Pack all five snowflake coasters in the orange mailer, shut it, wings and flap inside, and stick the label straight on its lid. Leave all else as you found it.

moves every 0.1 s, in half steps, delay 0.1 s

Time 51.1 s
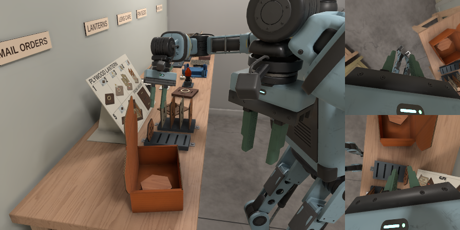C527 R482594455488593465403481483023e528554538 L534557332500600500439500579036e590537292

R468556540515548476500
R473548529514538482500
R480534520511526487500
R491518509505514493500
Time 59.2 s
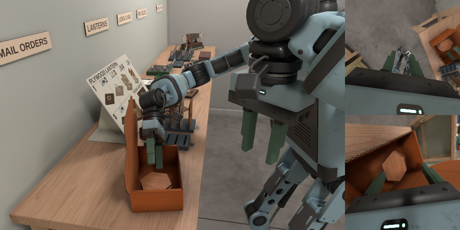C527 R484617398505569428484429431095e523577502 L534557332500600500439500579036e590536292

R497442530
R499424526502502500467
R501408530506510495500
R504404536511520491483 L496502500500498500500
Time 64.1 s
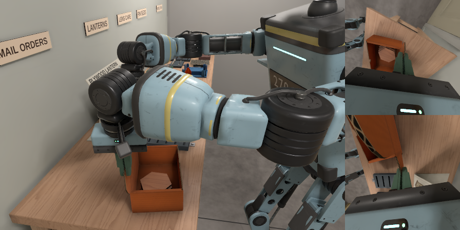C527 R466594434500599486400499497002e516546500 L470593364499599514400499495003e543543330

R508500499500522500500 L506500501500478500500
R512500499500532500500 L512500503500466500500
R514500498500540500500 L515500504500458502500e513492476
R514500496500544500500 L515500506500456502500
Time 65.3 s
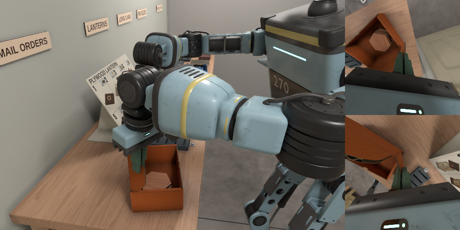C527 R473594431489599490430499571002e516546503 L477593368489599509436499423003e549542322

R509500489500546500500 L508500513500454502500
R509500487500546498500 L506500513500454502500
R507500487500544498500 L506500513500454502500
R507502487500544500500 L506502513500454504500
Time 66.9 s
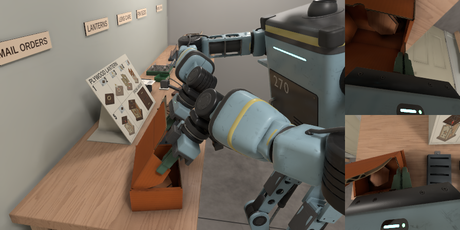C527 R486602425437578497494499600002e516550502 L489601375437578498502499400003e561549309

R502504502 L504508498
hold
hold
hold
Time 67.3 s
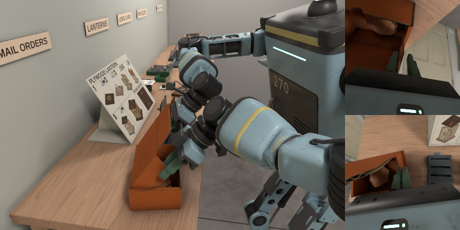C527 R487603425433574497494499600002e516551502 L490602375433574497504499400025e562551308

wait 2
L502496500500500500511
L516482500
L530468499498504500517
L525468487492520505500
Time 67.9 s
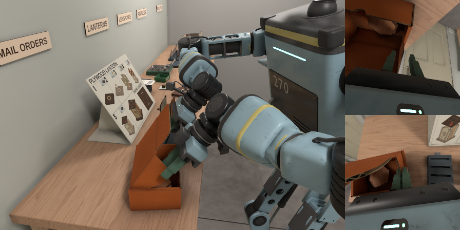C527 R487604425433574497494499600002e516551502 L492600375433574497503499400043e562551308

L513478474489538509511
L502492466485548512500e565482454
L492500465481554512508
L489504471479556512500
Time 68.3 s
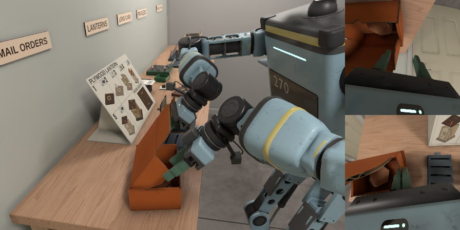C527 R487604425433574497494499600002e516551502 L495596369429569510475488404066e573547300

L492506479481556514508
L493504491481556514500
L492504497481556514506e519480492
L492504505481556514500e506472497
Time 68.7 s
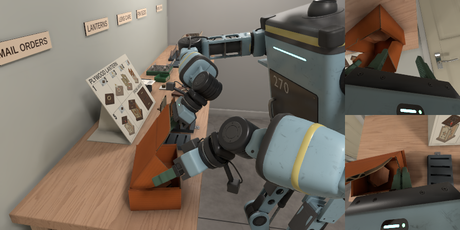C527 R487604425433574497494499600002e516551502 L493597366430565530441471425081e583545294

L495504511481556512506
L497506512483550510500e485464508
L497500510485542512500e483464510
L497502510485538510505e483474510
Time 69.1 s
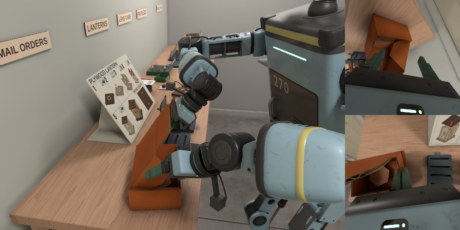C527 R487604425433575497494499600002e516551502 L491597368439564547421456457088e582538295

L497504510487538510500e485498508
L497502510487538510500e492520503
L501506510489534507500e494530501
L501502510491528507500e492522503
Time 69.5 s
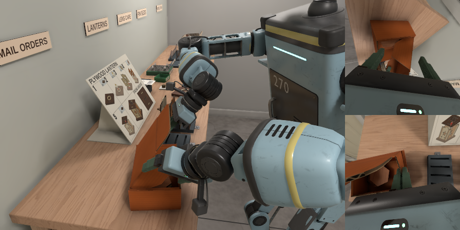C527 R487604425433575497494499600002e516551502 L491598370449565557417446487093e579539296

L501504508492520505500
L500498504496510502503
hold
hold
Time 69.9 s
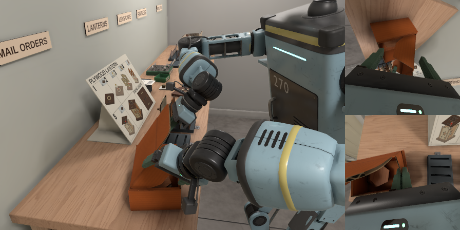C527 R487604425433575497494499600002e516551502 L491598371453566559417444496096e578540297

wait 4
R500502500 L500502498
hold
hold
hold
L483510514500500500497
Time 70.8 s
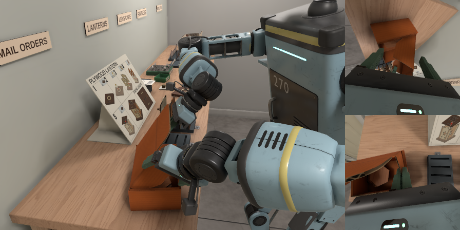C527 R487604425433574497494499600002e516551502 L491598371453566559417444496096e578541297

L469520528
L468528534500500500497
L471528531
L477528527500500502497
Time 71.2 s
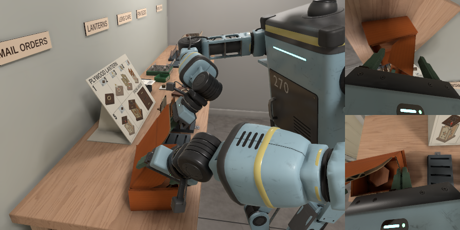C527 R487604425433574497494499600002e516551502 L485603376454566559417445496090e572542300

L480522520
L489514511500500500497
L496504504
L500500500500500500497
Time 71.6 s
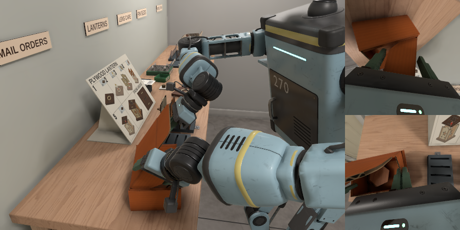C527 R487604425433574497494499600002e516551502 L482607380453565560417444496084e566545304

hold
L500500500500500500497
hold
L500498500500500500497
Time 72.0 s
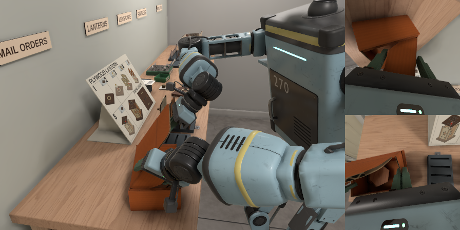C527 R487604425433574497494499600002e516551502 L482607380453565560417444496078e566545304

hold
L500500500500500500497
hold
L500500500500500500497
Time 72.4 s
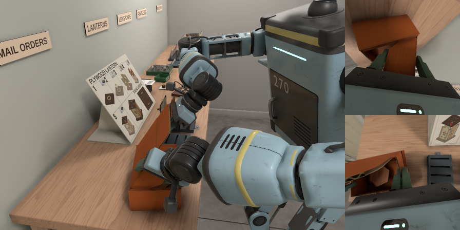C527 R487604425433574497494499600002e516551502 L482607380453565560417444496072e566544304

L500500500
L500500500500500500497
hold
L500500500500500500496
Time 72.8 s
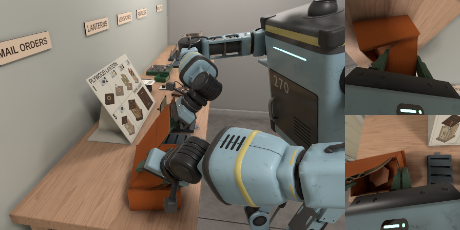C527 R487604425433574497494499600002e516551502 L482607380453565560417444496065e566544304

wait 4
R500502500498500500523
hold
hold
hold
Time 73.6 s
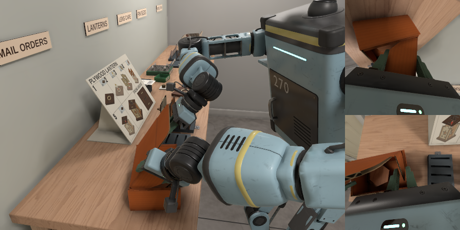C527 R487604425433574497494499600024e516552502 L482607380453565560417444496065e566545304

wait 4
R502496502
R516482502
R529464507502498500500
R528454531506490499500
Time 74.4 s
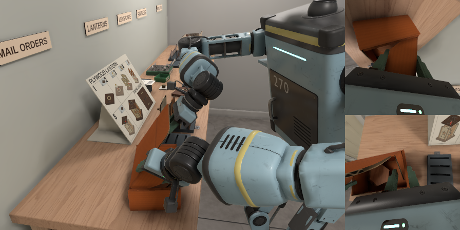C527 R488602425433574496494500600025e516551503 L482607380454565560417445496065e566545304

R518446556510478499505
R503436560516462498500
R493428545522450498511e521434580
R486420520524446497500e521430558
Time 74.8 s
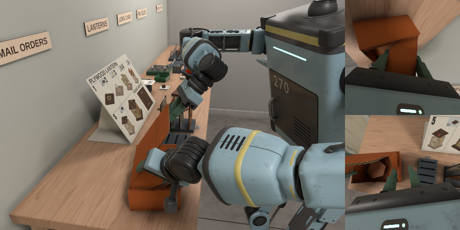C527 R492591435435575491478492597030e518543515 L482607380454565560417444496065e566545304

R483416496524444497508e516436532
R484428480524444497500e509448511
R481436470524444497509
R479452456524444497500
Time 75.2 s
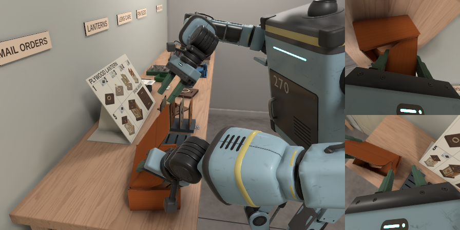C527 R489574435443579479441477577047e521529523 L482607380453565560417444496065e566545304

R475470442524444497508
R471492425524442497500
R468508413524444497508
R470518409522446498500
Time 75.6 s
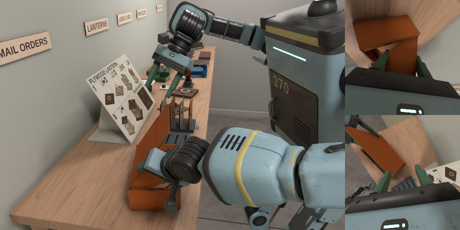C527 R484566423455585473415468541064e519524514 L482607380453565560417444496065e566545304

R472520413520448500503
R476518432516460500500
R483512454512472501500
R491506477
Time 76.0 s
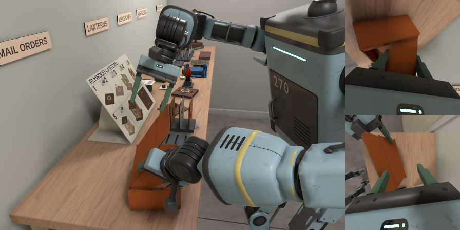C527 R477570405467590472406466503075e517527494 L482607380454566560417445496065e566544304

R499502492500496500500
hold
R500500500500500500500
hold
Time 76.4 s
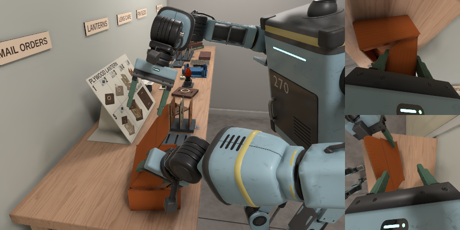C527 R476571402469591472406466496075e517527490 L482607380454565560417444496065e566545304

R502502500
R510504503500502500500
R519508504502504500500
R522510502502504500500
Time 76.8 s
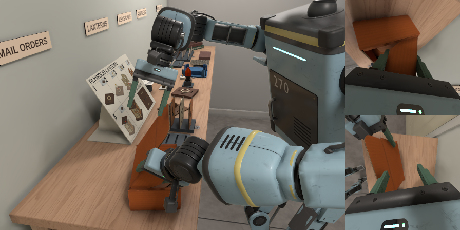C527 R477571402469591472406466496075e517527491 L482607380454566560417445496065e566545304

R524514501500502498500
R522518502500502496500
R520522502501500494500
R518526500501498492500
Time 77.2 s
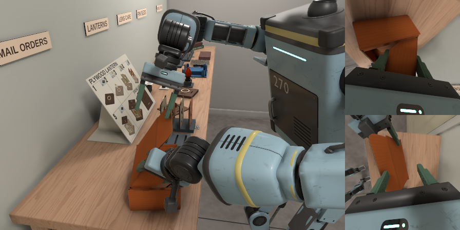C527 R482574403469591473405467498074e517528492 L482607380453565560417444496065e566545304

R516530500501500492500e500508500
R514532500501500492500
R510534501501500492500
R506538501501500492500
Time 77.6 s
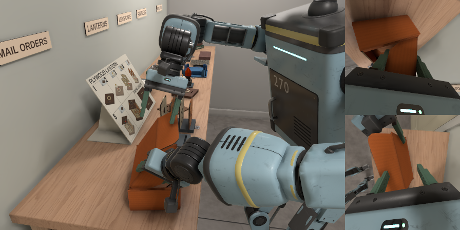C527 R485579403474593474404472498074e517529492 L482607380453565560418443497065e566544304

R502536500501500492500
R502534502501498492500
R504536502501498494500
R502536502501500494500
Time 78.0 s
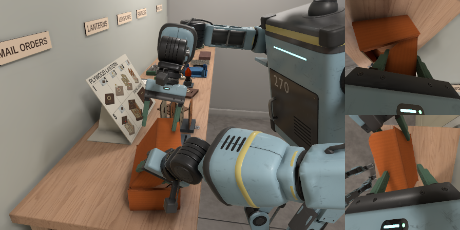C527 R486586403480594474402479498074e516534492 L482607380453565560418443496065e566545304

R498534500501500494495
R492530499501500494500
R488526499502500496487
R486522500500500498500
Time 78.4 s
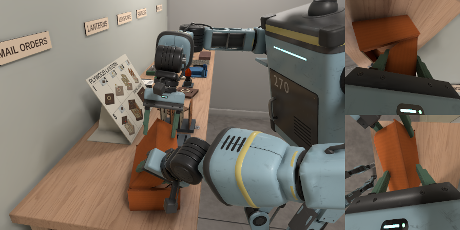C527 R486592403485595474401484498069e516538491 L482607380453565560417444496065e566545304

R486518500500500500490
R490516499
R492510499500500502487
R494510501
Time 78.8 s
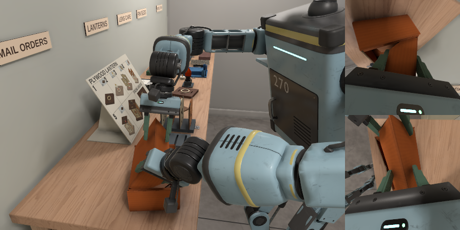C527 R484596403486596475401485498051e516540489 L481607380453565559417444495065e566544304

R498510500
R498512500
hold
hold
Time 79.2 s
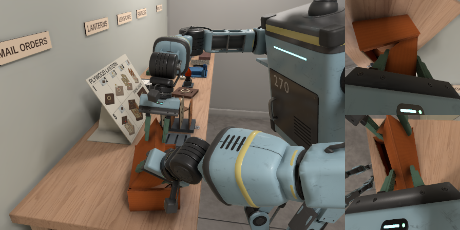C527 R483596403485595474401484498039e516540489 L481607380453565559417444495065e566544304

hold
L502500502498502500517
hold
hold
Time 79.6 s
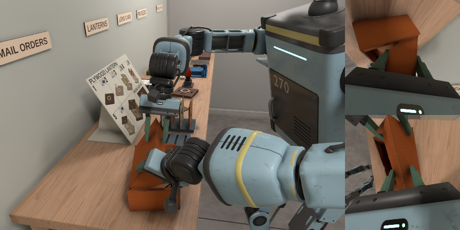C527 R483596403485596474401484498039e516540489 L482607380452565559418443496079e566544304

L500500500500500498500
L500498496500500498505
R498506500 L510484485
L521468470
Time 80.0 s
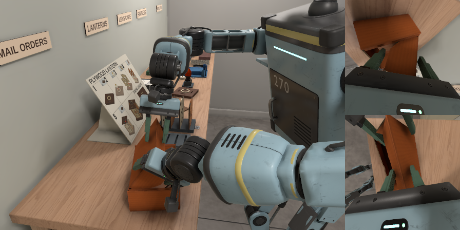C527 R483597403485596474401484498039e516540489 L482607380453566559417444496087e566544304

R502510500500500504500 L529454456498500496500
R506514499499500510500 L534450448495498489497
R510518501500500518500 L536448442492496479500
R512522501500500522500 L533450438487496471500e529458487
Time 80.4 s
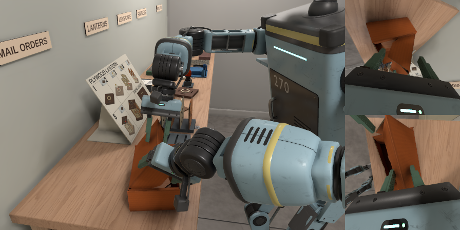C527 R484597403482595474402480498039e516540490 L488598371455568558415447497087e575540298

R512522501499500524500 L531450436484496468497
R510524501499500524500 L529450436482496466500
R510524501501500524500 L529450436482496466497
R508524501501500524500 L531450438484496466500
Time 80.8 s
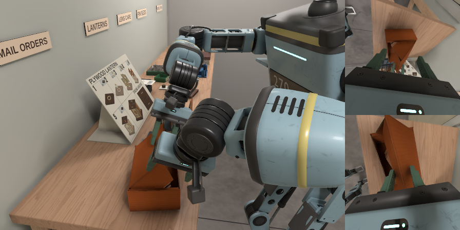C527 R487601403465590473407463498039e515540492 L495587358470582548406467499081e580532296

R508526501501500524500 L532452440484496468497
R508526501500500522500 L528454445485496470500
R508524501500500516500 L521464455487496475497
R510524501 L515476468492498483500e493476509
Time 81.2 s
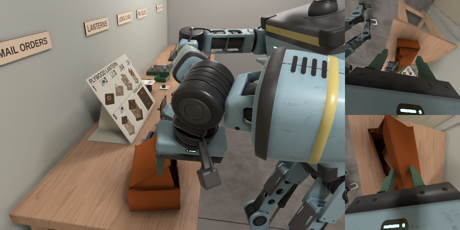C527 R489605403449582474415447498039e515542492 L502576345490592538401489498075e581526297

R510522503501498494500 L506488483495500491497e498488504
R512518503500498484500 Le498496502
R510514501500500478500 L500500500500500500497
R512512501501500472504e500500500
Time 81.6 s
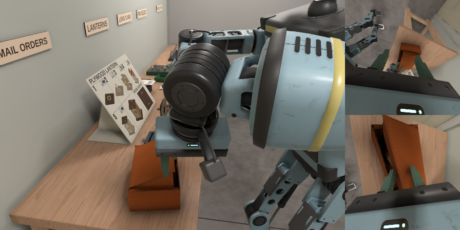C527 R492609403451583473415448498040e515544492 L504573341497594534400497498069e580523298

R512510501502500468500 L500500500500500500497
R508508499502500468507
R510508499502500466500 L498502500500500500497
R508504499500500466508
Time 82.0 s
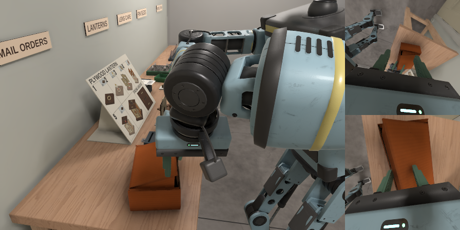C527 R494611403469591474406467498051e515544492 L505573341497594534400497498063e580523298

R510504499501500470500 L500500500500500500497
R508504499501500476506
R512506499500500482500 L500500500500500500497
R510508499500500486500
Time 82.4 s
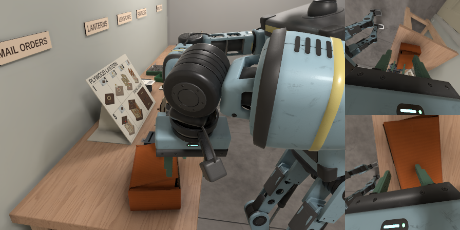C527 R495611403489596474401488498066e516546492 L504573341496594534400497498057e580523298

R508512501501500490500 L500500500500500500497
R506514499 L500500500
R504516500500500496500 L500500500500500500497
R502518500
